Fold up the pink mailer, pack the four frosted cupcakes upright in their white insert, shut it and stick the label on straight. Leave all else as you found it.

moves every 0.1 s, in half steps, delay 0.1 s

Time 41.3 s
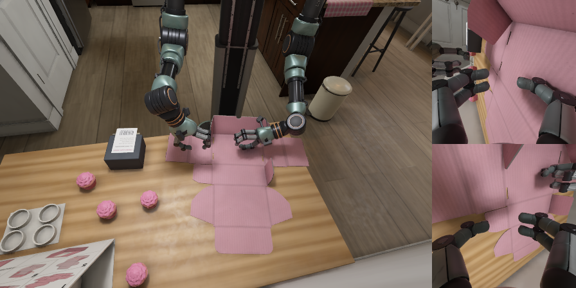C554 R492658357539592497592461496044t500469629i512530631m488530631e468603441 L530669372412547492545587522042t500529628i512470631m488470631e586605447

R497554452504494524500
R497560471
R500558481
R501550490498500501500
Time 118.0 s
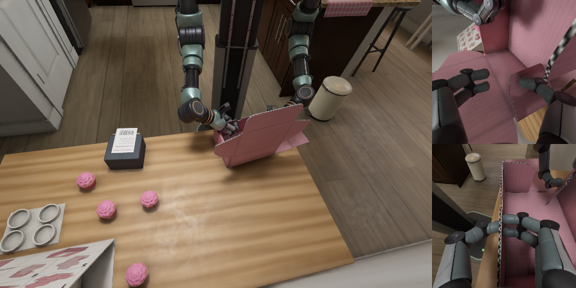C554 R529666395574561530538499407000t500490628i512505629m488505629e483605453 L556659375430540441541590512045t500532630i512470630m488470630e595603482

R497508507 L548500526509520499500t500499499
L554500517507518496500
R497508507 L556502513508514490500
L550506518520512472500
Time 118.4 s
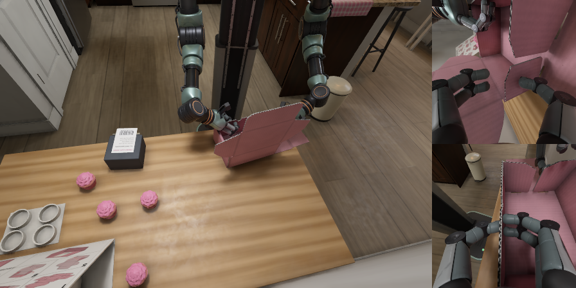C554 R529666395573561530538499407000t500490628i512505629m488505629e483605453 L566659380424546453545588513044t500532629i512470630m488470630e608602481

L543512525533512455500
L548518533536510445500
L562524540537508443500
L571526547528506458500
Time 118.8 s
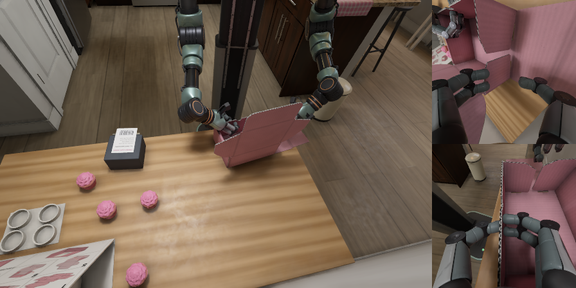C554 R529666395573561530538499407000t500490628i512505629m488505629e483605453 L580664388446580476576560527044t500531629i512470630m488470630e615601480

L578526549518504476500
L577524552508502490500
L573520550
L562522543
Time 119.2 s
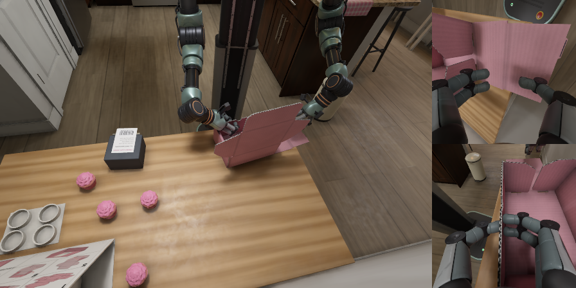C554 R529666395573561530538499407000t500490628i512505629m488505629e483605453 L595669397454587483582549530044t500531629i512470630m488470630e624597482

L547526536
L526530526
L510534515
L502536506
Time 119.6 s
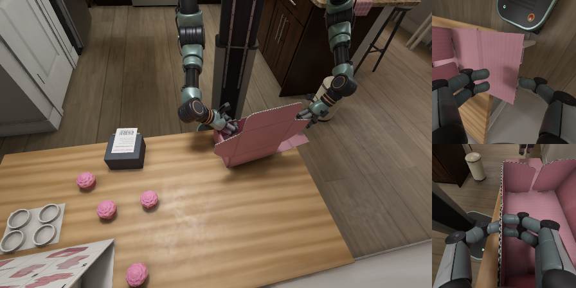C554 R529666395573561530538499407000t500490628i512505629m488505629e483605453 L604675404454587483582549530044t500531629i512470630m488470630e633591486

L499534506
L498524504
hold
hold
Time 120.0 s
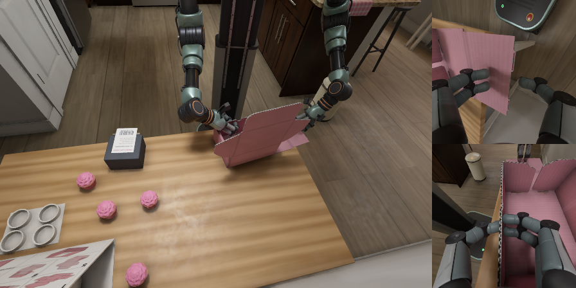C554 R529666395573561530538499407000t500490628i512505629m488505629e483605453 L604682405454587483582549530044t500531629i512470630m488470630e629593485

hold
hold
hold
L501498502
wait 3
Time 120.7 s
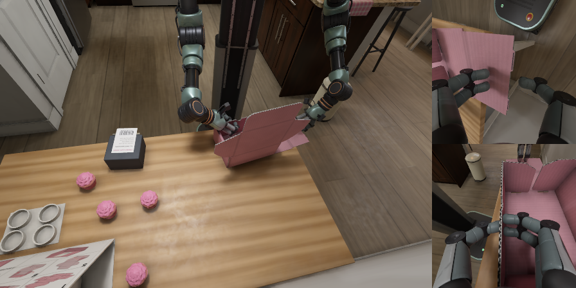C554 R529666395573561530538499407000t500490628i512505629m488505629e483605453 L604681405454587483582549530044t500531629i512470630m488470630e629593485

L488498493
L477498487
L471498485
L472496490
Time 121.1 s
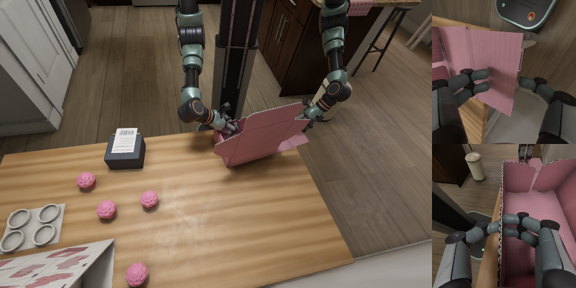C554 R529666395573561530538499407000t500490628i512505629m488505629e483605453 L601681403454587483582549530044t500531629i512470630m488470630e627595484

Rt500514490i500487491m500492497 L476488492
L482480495
L488474496
L491468497
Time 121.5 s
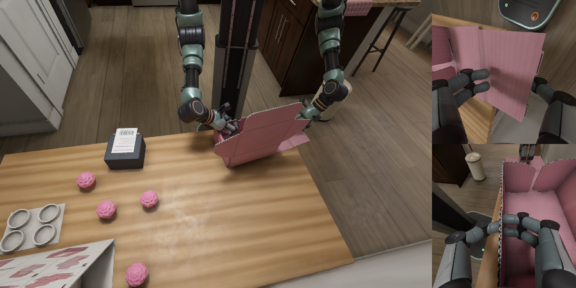C554 R529666395573561530538499407000t500490628i512505629m488505629e483605453 L596678401454587483582549530044t500531629i512470630m488470630e624596484

R497508507 L491466497499500503500
L488466496499500506500
L485464495497500507500t500499500
L484462494496500508500
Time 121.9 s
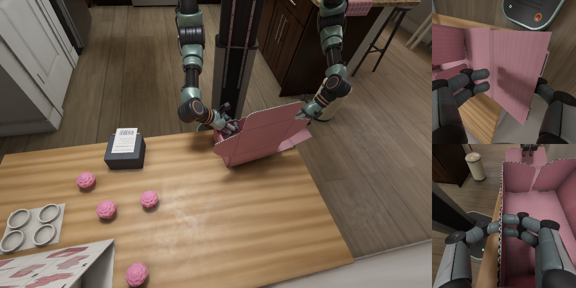C554 R529666395573561530538499407000t500490628i512505629m488505629e483605453 L594671400452586482580551530045t500532629i512470630m488470630e626594485

L485462495497500509500
L483460497496500512500
L481452496493500519500
L475446495490500525500
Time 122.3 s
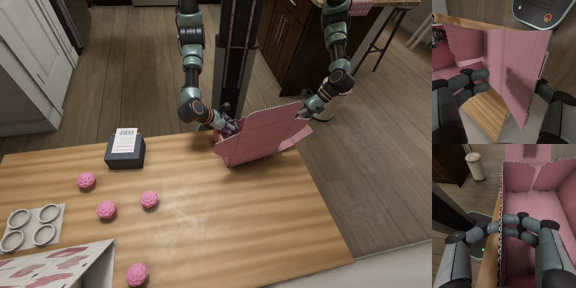C554 R529666395573561530538499407000t500490628i512505629m488505629e483605453 L590662399444580479575560528044t500532629i512470630m488470630e631591486

L472444494489500527500
L467442493490500528500
L460440490490500528500
L454440487490500528500t500498500
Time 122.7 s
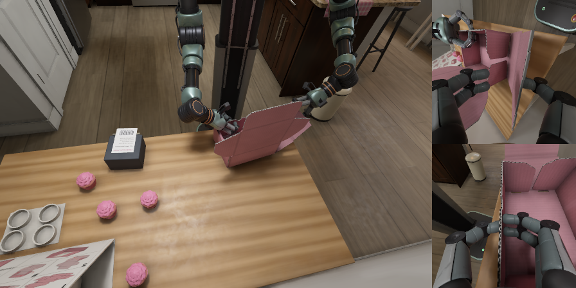C554 R529666395573561530538499408000t500490628i512505629m488505629e483605453 L584651397430567474563574523044t500532630i512470630m488470630e636588487

L447446485490500528500
L442452481489500527500
L438458478491500523500
L434464476493500522500
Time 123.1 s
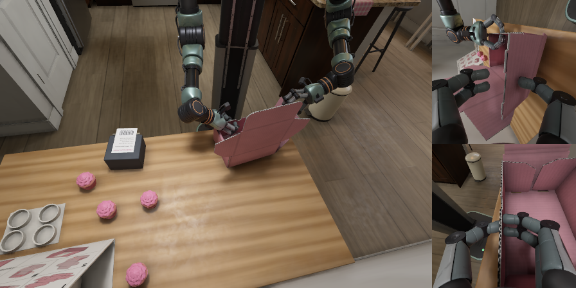C554 R529666395573561530538499407000t500490628i512505629m488505629e483605453 L573639393419550470547587517043t500530630i512470630m488470630e632590488

L434476476493500522500
L437486477492500520500
L441496479492500520500
L449506481493500519500t500501500
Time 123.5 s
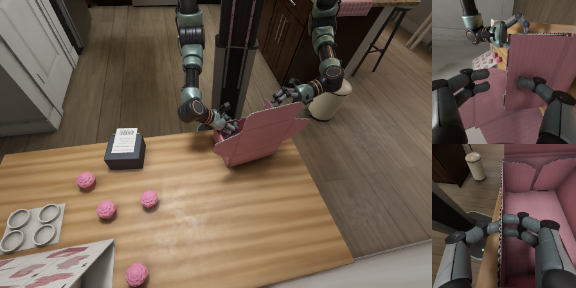C554 R529666395573561530538499407000t500490628i512505629m488505630e483605453 L559634388412535467533594512043t500530630i512470630m488470630e618598486

L476520492495500515500
L504532502495500510500
L525544512
L536552515499500503500
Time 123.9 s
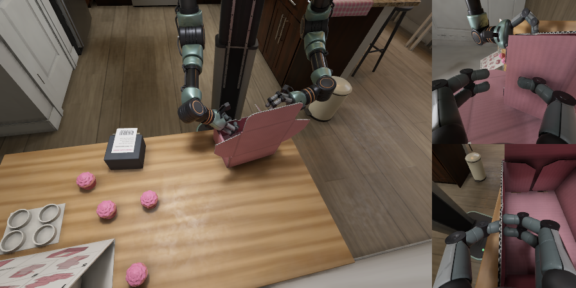C554 R529666395573561530538499407000t500490628i512505629m488505630e483605453 L556639387409525466523597509042t500529629i512470630m488470630e610601483

L534554516t500503501
L528552513
L512546507499500498500
L501544502501500494500t500503501
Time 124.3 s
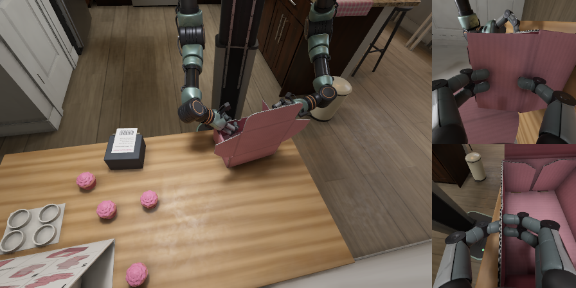C554 R529666395573561530538499407000t500490628i512505629m488505630e483605453 L563650389409524466522597508043t500530629i512470630m488470630e614601481

L493528500506500484500
L489514498512500471500t500504502
L487506499513500465500t500503502
L486506497513500465500t500503503
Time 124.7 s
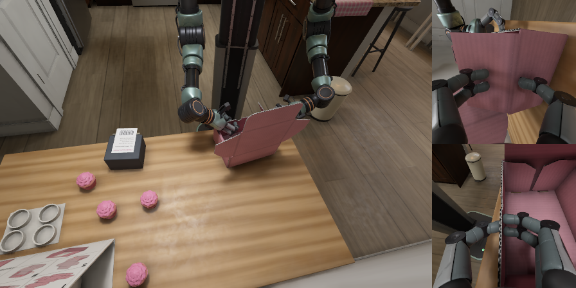C554 R529666395573561530538499407000t500490628i512505629m488505630e483605453 L562655389413539468536592513045t500531628i512470630m488470630e612601481

L488508496513500465500
L488510496513500465500
L488514496513500465500t500500502
L488518496514500467500t500498500i500502500m500502500
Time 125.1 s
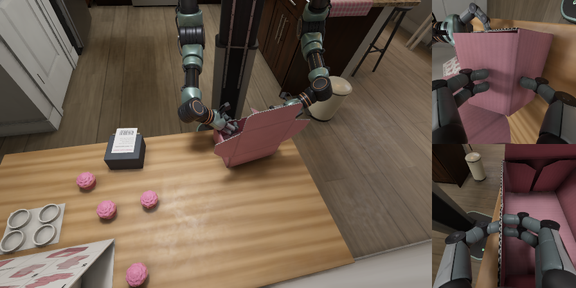C554 R529666395573561530538499407000t500490628i512505629m488505630e483605453 L561657389426562473558579521047t500534630i512469630m488469630e607602482

L492512498508498480500t500496499i500503499
L494506499502498492500m500503499
L497504499501500497500
Li500502500
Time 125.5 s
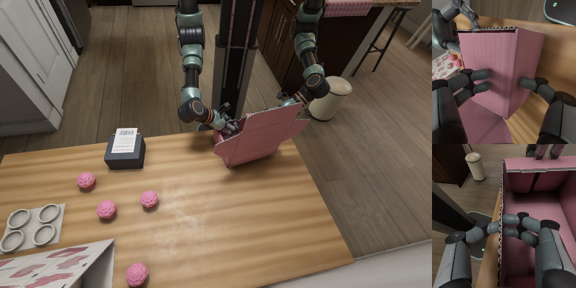C554 R529666395573561530538499407000t500490628i512505629m488505630e483605453 L560659389435572476567570525045t500533629i512471630m488470630e599603481

Lm500502500
L497502499
L496512498503500493500
L494522499506500487500t500498500i500501500m500501500
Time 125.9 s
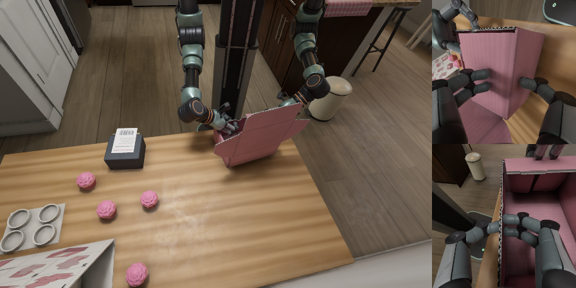C554 R529666395573561530538499407000t500490628i512505629m488505630e483605453 L560660389436573477569568525044t500531628i512471630m488471630e598603480

L494526499506498487500t500500501
L494526499505500490500t500501502i500500501m500500501
L494524499502500492500
L496522501501500494500i500499501m500499501
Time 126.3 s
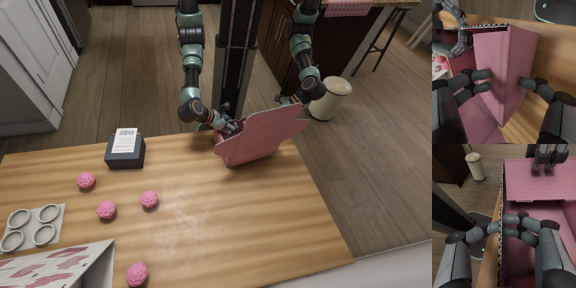C554 R529666395573561530538499407000t500490628i512505629m488505630e483605453 L560665388442579479574562527045t500533629i512470630m488470630e593604479

Lt500500501
Lt500499501i500501500
Lt500497500i500503499m500503499
hold
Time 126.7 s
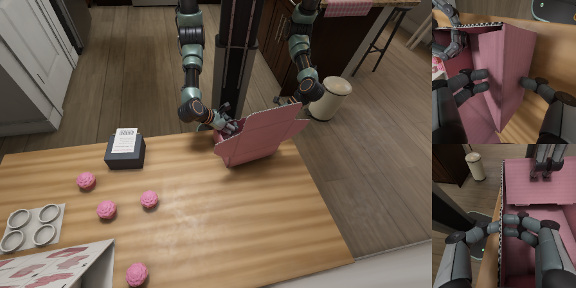C554 R529666395573561530538499407000t500490628i512505629m488505630e483605453 L560666389443579479575561527047t500533629i512469630m488469631e593604478

L498506501
L501510502
L507516503
L508518504502498496500
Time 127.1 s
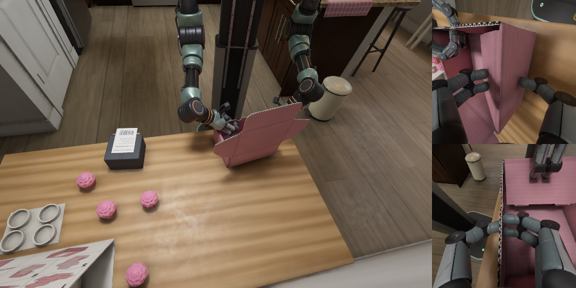C554 R529666395573561530538499407000t500490628i512505629m488505630e483605453 L560667389443579479575561527045t500531629i512470630m488470630e593604478

L508516504503500493500
L507514503503500491500t500499500
L507514503503500491500t500497499i500505500m500505500
L508514504504500488500t500496499
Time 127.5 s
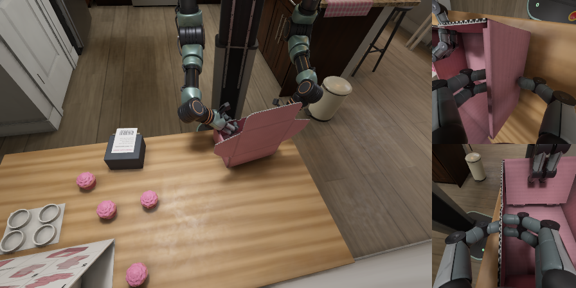C554 R529666395573561530538499407000t500490628i512505629m488505630e483605453 L561670389447582480577557528041t500529629i512471629m488471629e592604478

L508514504506500487500t500496499i500505500m500505500
L505510504504498488500t500496499i500505499m500505499
L505508504504498488500t500496499i500505499m500505499
L505506504504500488500t500496499i500506499m500505499
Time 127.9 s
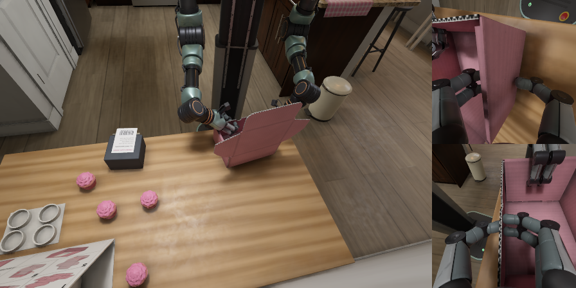C554 R529666395573561530538499407000t500490628i512505629m488505630e483605453 L561672389454587483582549530032t500524628i512475629m488475629e588604477

L504504502503500491500t500496499i500506499m500506499
Lt500496499i500506499m500506499
Lt500496499i500506499m500506499
R501498502500500500500 L501498502500500500500t500496499i500506499m500506499
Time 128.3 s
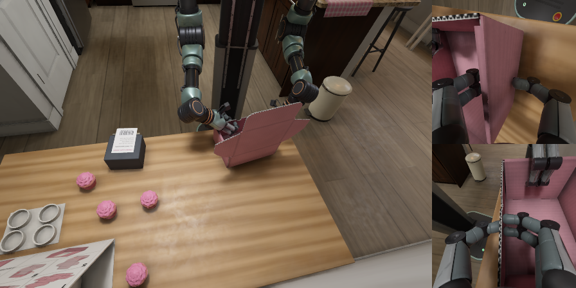C554 R529666395573561530538499407000t500490628i512505629m488505630e483605453 L562672389457589484583546531025t500521627i512479628m488479629e586604476

Lt500495499i500507499m500507499
L501500502t500493498i500507499
R501500502 Lt500492497i500508498m500508498
Lt500491496i500509497m500508497
Lt500490496m500509497
R501502504 L504506502t500489496i500510497
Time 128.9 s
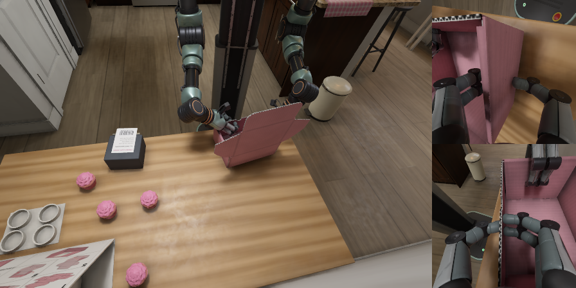C554 R529666395573561529538499407000t500490628i512505629m488505630e483605454 L562672389457589484584546530023t500521628i512481630m488481630e586604476

R502506506500498500500 L507510503501500497500t500489495i500510496m500510496
R501508509i500486490m500492497 L509516499501500494500t500489495
L509524496503500493500
L509528496t500489496i500512496m500512496
L509532496
